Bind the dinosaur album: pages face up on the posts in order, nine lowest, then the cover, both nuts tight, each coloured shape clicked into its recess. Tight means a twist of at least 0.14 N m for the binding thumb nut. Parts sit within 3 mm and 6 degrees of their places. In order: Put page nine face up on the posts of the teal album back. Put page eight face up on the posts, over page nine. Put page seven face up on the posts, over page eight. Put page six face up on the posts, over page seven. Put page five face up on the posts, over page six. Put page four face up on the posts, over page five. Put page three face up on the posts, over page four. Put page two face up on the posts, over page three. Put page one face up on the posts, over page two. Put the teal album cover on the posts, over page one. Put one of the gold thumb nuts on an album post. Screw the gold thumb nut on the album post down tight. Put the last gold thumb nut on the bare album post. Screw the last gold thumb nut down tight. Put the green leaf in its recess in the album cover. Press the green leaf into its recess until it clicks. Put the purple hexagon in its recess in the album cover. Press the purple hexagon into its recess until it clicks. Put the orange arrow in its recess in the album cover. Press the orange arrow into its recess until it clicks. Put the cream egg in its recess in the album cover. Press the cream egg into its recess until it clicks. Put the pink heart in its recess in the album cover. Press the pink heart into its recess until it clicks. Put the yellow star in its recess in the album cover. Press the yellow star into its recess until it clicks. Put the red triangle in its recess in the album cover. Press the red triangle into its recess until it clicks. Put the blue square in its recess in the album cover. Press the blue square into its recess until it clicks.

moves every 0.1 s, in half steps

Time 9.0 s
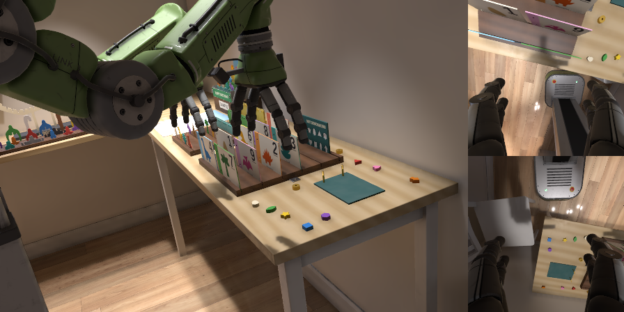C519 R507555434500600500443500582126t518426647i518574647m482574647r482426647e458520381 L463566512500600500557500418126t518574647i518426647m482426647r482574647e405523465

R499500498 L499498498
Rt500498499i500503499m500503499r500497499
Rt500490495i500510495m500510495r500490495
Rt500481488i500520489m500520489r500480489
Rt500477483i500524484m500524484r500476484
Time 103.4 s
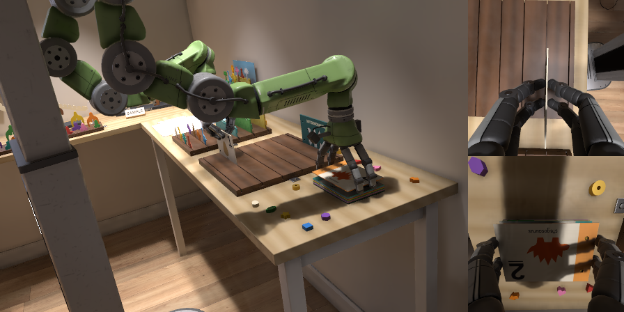C519 R552608491499600500460499592126t519421643i518581642m482580642r482420642e479541469 L477590563515594469408502461002t518509647i518492647m482491647r482510646e401546546

R498502497 Lt500495500i500504500m500505500r500495500
R499502498 Lt500499500i500501500m500501500r500495500
R498502501 Lt500497498i500506497m500505498r500496498
R498502501 Lt500492495i500514493m500513493r500490494
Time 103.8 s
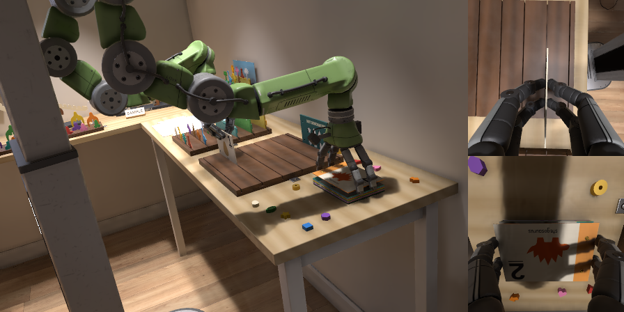C519 R552609491499600500460499592126t519421643i518581642m482580642r482420642e479541469 L477590563515594469408502461000t518508647i518493648m482493647r482508647e401546546

Lt500487493i500521489m500520490r500483491
Lt500486493i500521489m500520489r500482490
Lm500519490
L499494498i500519490r500482491
R499504498 L497476500
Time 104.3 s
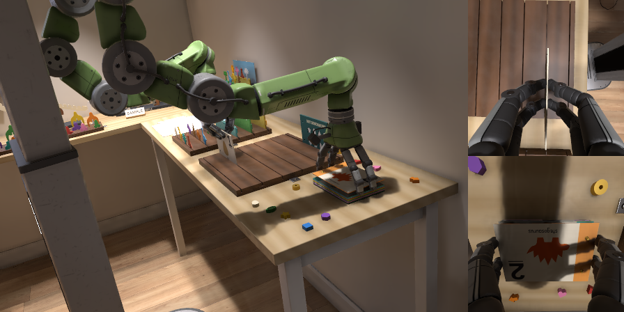C519 R552609491499600500460499592126t519421643i518581642m482580642r482420642e479541469 L477590563515594469408502461000t518507646i518495646m482495646r482507646e401546546

R500508500 L497452500
R498506501 L499426498
R497500500 L499410498
R496500498 L497420500
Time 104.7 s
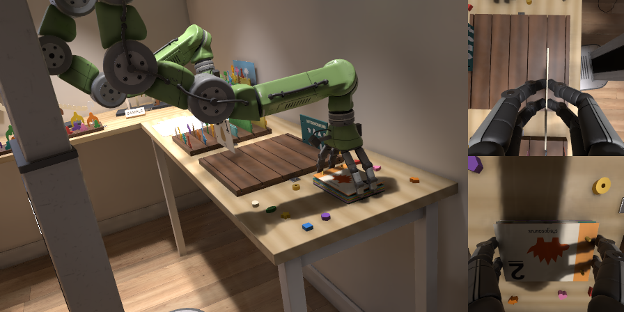C519 R552610491499600500460499592126t519421643i518581642m482580642r482420642e479542469 L477578563515594469408502461000t518507646i518495646m482495646r482507646e402539547

R498500497e500502500 L497440500e505454503
R499504498e503506500 L498468501e504470502
R500508500e502506503 L500490500e501490502
Re501504502 Le500500500
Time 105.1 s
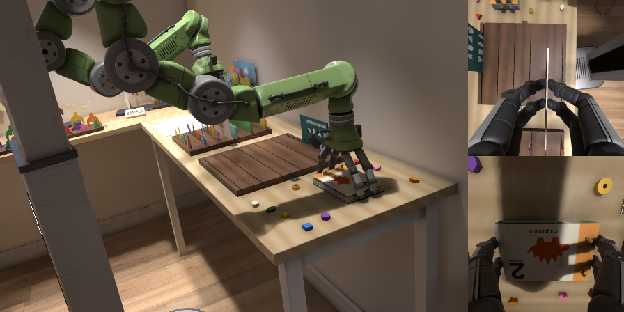C519 R552611491499600500460499592126t519421643i518581642m482580642r482420642e479542469 L477568563515594469408502461000t518507646i518495646m482495646r482507646e403533548

R498502501
hold
hold
R497500500t500511504i500485506m500487505r500513505 L500486497498498501500
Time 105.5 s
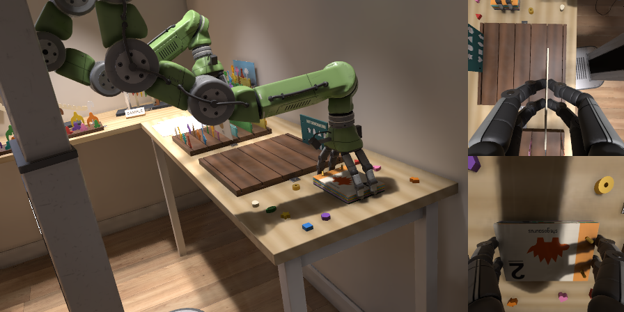C519 R552611491499600500460499592126t519421643i518581642m482580642r482420642e479543469 L477568563515594469408502461000t518507646i518495646m482495646r482507646e403533548

R497498500t500504501i500495502m500496502r500504502 L506472495497496502500
R499500498t500499500i500501500m500501500r500499500 L516472488492494506500
Rt500499499i500501499m500501499r500499499 L523478481486490511500
Rt500498499i500501499m500501499r500498499 L534486475481484515500e543478519
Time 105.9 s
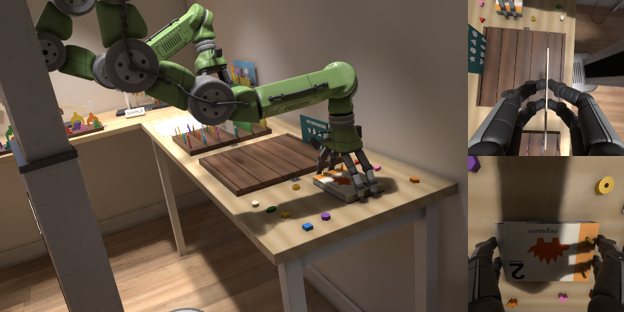C519 R552612491499600500460499592126t519419642i518583641m482583642r482418642e479543469 L480563560512593464410494457000t518507646i518495646m482495646r482507646e407527549

R497492500t500498498i500502498m500502498r500498498 L546490471478480517500e554488523
R497468500t500493495i500506496m500506496r500494496e500498500 L560492460472474525500e570484526
R498440501500498500500t500488491i500511492m500512492r500488492 L572492453467470529500
R501412504505486496500i500509494m500509494r500490494 L581498448462468530500
